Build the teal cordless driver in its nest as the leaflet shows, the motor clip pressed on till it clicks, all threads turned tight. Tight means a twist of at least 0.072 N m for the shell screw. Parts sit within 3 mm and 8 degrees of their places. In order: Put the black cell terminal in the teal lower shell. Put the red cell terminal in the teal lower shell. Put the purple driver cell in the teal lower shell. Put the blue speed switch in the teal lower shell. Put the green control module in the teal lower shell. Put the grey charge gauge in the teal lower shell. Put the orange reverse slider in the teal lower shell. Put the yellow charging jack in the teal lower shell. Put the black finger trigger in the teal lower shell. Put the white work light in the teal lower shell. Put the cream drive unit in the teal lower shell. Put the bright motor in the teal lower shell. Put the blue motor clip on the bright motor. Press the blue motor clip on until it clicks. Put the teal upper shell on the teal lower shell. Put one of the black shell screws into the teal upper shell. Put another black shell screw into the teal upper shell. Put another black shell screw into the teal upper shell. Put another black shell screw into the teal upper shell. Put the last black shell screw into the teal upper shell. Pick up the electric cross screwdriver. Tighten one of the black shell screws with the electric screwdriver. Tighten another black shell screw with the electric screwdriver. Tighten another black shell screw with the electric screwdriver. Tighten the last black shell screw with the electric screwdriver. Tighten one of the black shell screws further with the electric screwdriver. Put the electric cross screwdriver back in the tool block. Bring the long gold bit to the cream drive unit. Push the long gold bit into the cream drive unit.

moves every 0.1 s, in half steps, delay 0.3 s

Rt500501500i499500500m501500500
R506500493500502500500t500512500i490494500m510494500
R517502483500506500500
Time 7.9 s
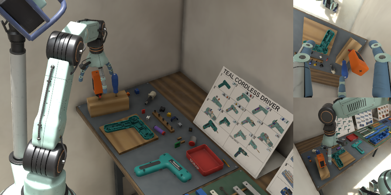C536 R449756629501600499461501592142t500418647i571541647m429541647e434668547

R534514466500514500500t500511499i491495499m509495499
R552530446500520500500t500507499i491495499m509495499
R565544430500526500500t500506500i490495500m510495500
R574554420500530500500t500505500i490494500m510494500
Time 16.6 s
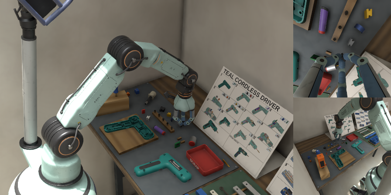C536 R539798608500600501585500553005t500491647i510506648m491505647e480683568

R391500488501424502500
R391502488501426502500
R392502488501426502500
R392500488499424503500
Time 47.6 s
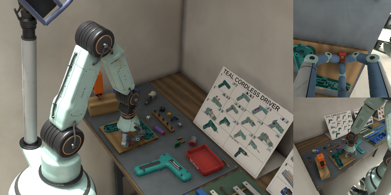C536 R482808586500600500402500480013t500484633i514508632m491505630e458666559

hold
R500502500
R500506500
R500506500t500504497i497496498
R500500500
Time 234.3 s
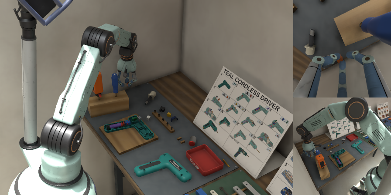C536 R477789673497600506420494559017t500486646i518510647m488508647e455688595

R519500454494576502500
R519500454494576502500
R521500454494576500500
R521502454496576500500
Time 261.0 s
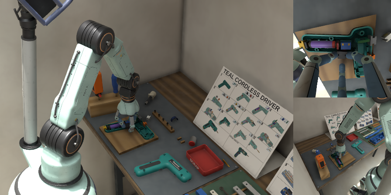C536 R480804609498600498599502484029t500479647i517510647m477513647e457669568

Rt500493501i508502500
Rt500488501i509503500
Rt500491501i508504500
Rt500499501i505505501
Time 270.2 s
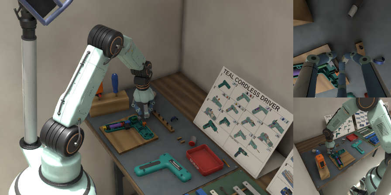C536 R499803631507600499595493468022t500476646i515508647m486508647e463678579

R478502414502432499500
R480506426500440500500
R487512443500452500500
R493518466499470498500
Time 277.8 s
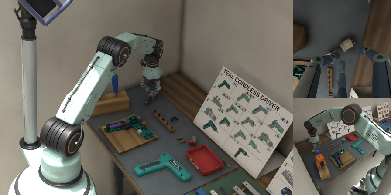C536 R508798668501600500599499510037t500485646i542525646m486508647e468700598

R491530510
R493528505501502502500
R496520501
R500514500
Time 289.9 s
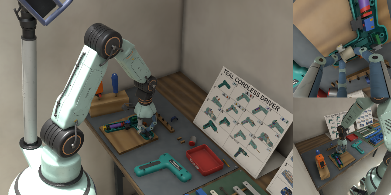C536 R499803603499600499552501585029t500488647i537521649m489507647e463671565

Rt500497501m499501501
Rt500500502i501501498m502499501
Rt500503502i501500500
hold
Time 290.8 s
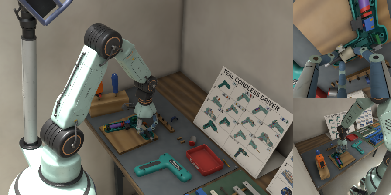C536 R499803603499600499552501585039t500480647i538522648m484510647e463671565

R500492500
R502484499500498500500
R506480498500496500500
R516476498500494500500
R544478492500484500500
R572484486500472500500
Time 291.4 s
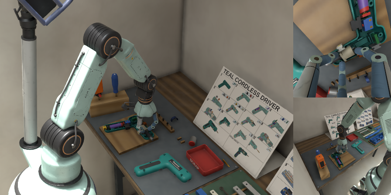C536 R499802603499600499552501585039t500481647i539523647m484510646e463670564

R595492481500462500500
R611498477500456500500
R617502475501454497500
R617502475501454497500
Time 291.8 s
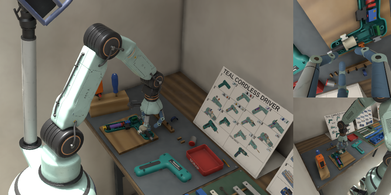C536 R508797601499600499541501591040t500481647i539523647m484510646e464670562

R613500476501456497500
R607502478501458497500
R592504482499462498500
R573506485499470498500
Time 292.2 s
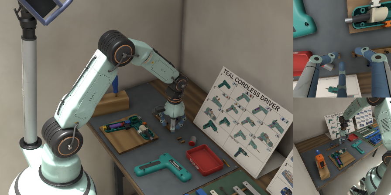C536 R533797596499600500508501600040t500481647i539523647m484510646e476677562

R548508490501480497500
R526510494501490497500
R511508500
R503504501
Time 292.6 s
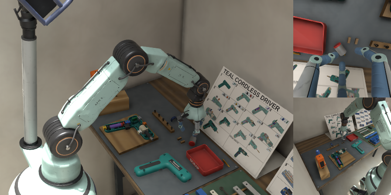C536 R553798592499600500481500598040t500481647i539523647m484510646e487686562

hold
hold
Ri495497500
hold
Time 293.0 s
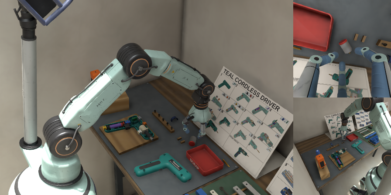C536 R557799591500600500476500597040t500481647i539523647m484510646e489689562

hold
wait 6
R497504497
R494510496
R493518492
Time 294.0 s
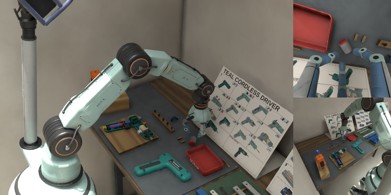C536 R556799591500600500476500597036t500481647i534520647m484510646e489689562

R490526491
R491530493
R493528494
R499520496
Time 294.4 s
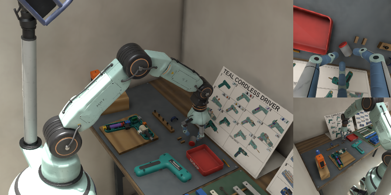C536 R555802590500600500476500597036t500481647i534520647m484510646e489689561

R500512500
R500506500
R500502500
hold
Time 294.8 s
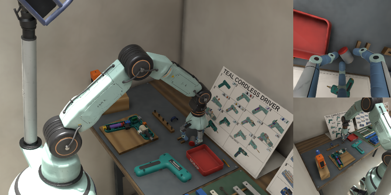C536 R554807589500600500476500597036t500481647i534520647m484510646e491690562

hold
Rt500506500i492495500m504497501
Ri489493500m504497501
Rm504497500
Ri491495499
Rt500504498i487493497m503499498
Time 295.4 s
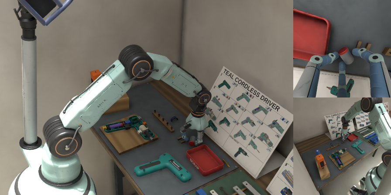C536 R554808589500600500476500597031t500483647i531518647m485509647e491691562

Rt500505498i485492496m504499498
Rt500506496i484491494m506500497
Rt500507496i484489493m508501497
Rt500508496i485488493m509502497
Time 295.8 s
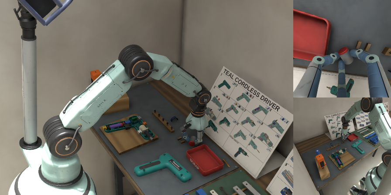C536 R554808589500600500476500597024t500485647i526516648m486506647e491691562

Ri486487494m510503498
hold
hold
R498488501500502500500
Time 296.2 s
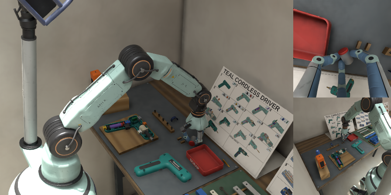C536 R554808589500600500476500597023t500486646i526516648m487506646e491691562

R494472502500506500500
R478456509497520499500
R460448518497538499500
R443462524497556499500
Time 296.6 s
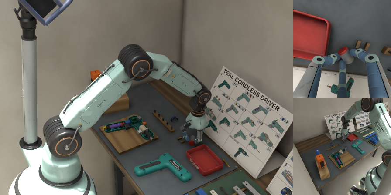C536 R554806589500600500477500597022t500487646i528514649m489507647e491690562

R433480528497568499500
R428494530497572497500
R428498530497574497500
R426500530499576496500
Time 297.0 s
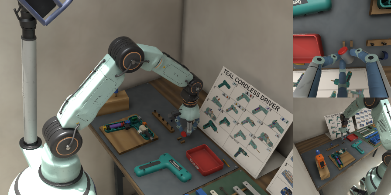C536 R544797593501600498511502599022t500487646i528514649m490508647e483682562

R429500532499574496500
R427500532499574496500
R426500530500574496500
R428500530500574494500
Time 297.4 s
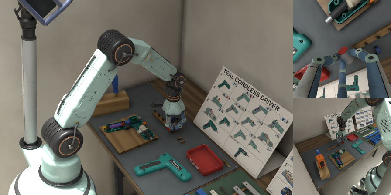C536 R528797600503600495561502579022t500487646i528514649m490508647e474677564

R428500530500574494500
R426500530500574494500
R426500530502574493500
R430502529502572493500
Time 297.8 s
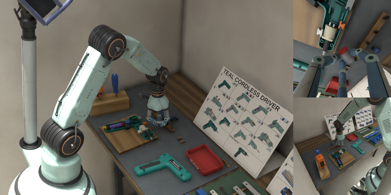C536 R512797606505600492594498535022t500487646i528514649m490508647e467673567

R433504528502570493500
R445508523502560493500
R455516517502548495500
R474520510501530497500
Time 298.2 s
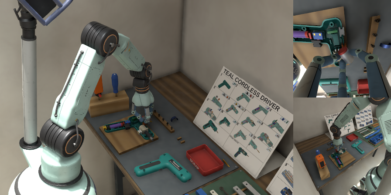C536 R497797613506599489598492481022t500487646i528514649m490508647e460671569

R488522502499514498500
R496514500500504500500
hold
hold
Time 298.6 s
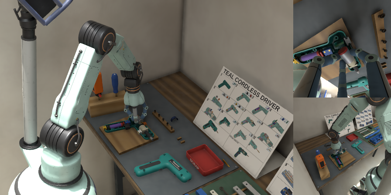C536 R489801616507599488587488453022t500487646i528514649m490508647e457672573

hold
R503502501500502500500
R503502503499504498500
R501504502
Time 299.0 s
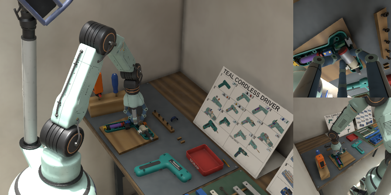C536 R488802616507599488587488452022t500487646i528514649m490508647e458673574

hold
R500504500
hold
R500502500
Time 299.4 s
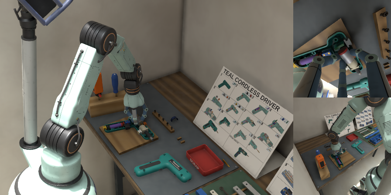C536 R488803616507599488586487451022t500487646i528514649m490508647e458673574

R499500503
hold
R499500503
hold
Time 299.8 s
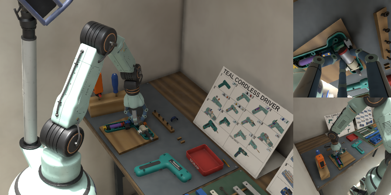C536 R489803616507599488586488451022t500487646i528514649m490508647e458673575

R498500501503500501500
R498500501505500502500
R502502499508500505500
R501502497512500508500
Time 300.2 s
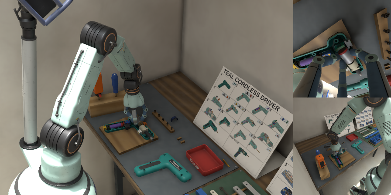C536 R488803617507599488586488451022t500487646i528514649m490508647e458674575

R501502497514500508500
R501500497511500506500
R502502499508500503500
R502504499
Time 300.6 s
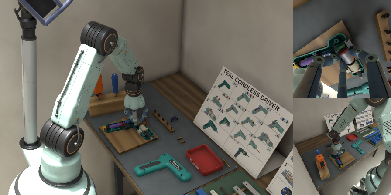C536 R488804617503600495586495450022t500488646i528515649m490508647e459673573

R500504500503500501500
hold
R500500500500500500500
hold
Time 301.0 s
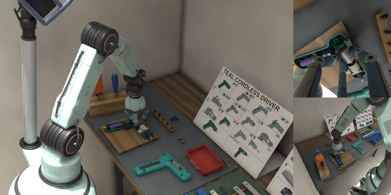C536 R488804617500600500586500450020t500489645i528513648m490507647e460672571

R500500500
hold
hold
hold
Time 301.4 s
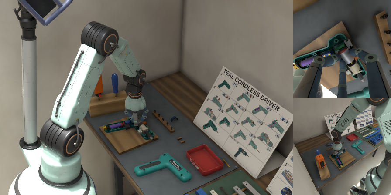C536 R488804617500600500586500450020t500489645i528513648m490507647e460672571

Rt500495500i505503500m496503500
Rt500491500i508504500m493504500
Rt500489500i510506500m492505500
Rt500495500i509506500m493504500
Rt500502500m500501500
Rt500505500i498499500m503498500
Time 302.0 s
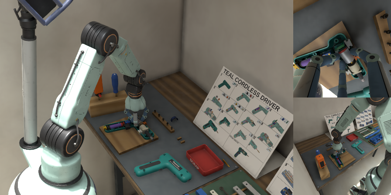C536 R488804617500600500586500450030t500483645i532515648m486510647e460672571

Rt500503501i494498499m504497500
Ri493498499m502497500
hold
Rt500499501i497500499
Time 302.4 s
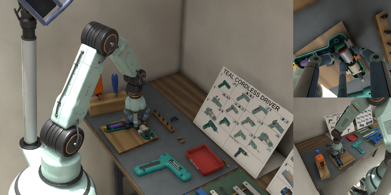C536 R488804617500600500586500450036t500483645i538519648m484511647e460672571

hold
hold
R500492500
R502484499500498500500
R507478502500492500500
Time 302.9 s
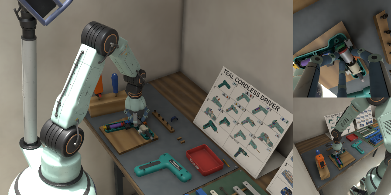C536 R488804617500600500586500450031t500483647i531517647m485509647e460672571

R517474506500484500500
R540478515500464500500
R562486521498446501500
R578496526498432501500
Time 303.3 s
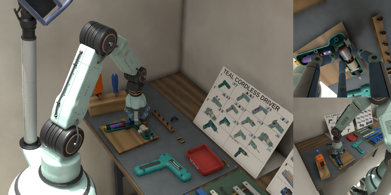C536 R490800617500600500589500453031t500483647i531517647m485509647e459671570

R585502527499424498500
R588502529501420497500
R591502530500420500500
R589504530500422500500
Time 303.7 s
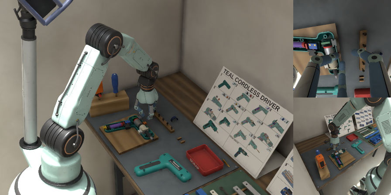C536 R504798622499600499600500495031t500483647i531517647m485509647e464674571

R585504527501424497500
R573504523501432497500
R558506518501446497500
R539510513499464498500
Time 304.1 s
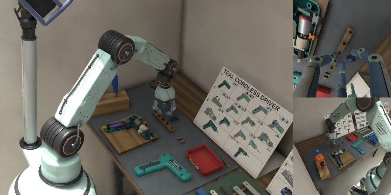C536 R523799628499600500585501552031t500483647i531517647m485509647e473683577

R523512509499478498500
R510508505
R503504501502496499500
hold
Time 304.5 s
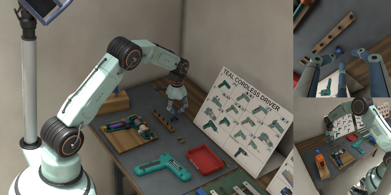C536 R535801631500600499562501579031t500483647i531517647m485509647e480692580

R500500500
Rt500489500i497499500m491505500
Rt500485500
Rm491505500
Rt500494500i499499500m492504500
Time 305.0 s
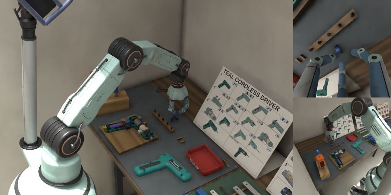C536 R536801632500600500559500581031t500483647i531517647m485509647e481693580

hold
hold
hold
hold
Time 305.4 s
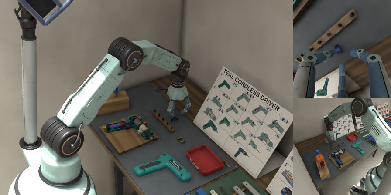C536 R536801632500600500559500581046t500468647i528516647m476514647e481693580

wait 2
R496504501
R492510501500502500500
R487518501
R484526502
R488530502
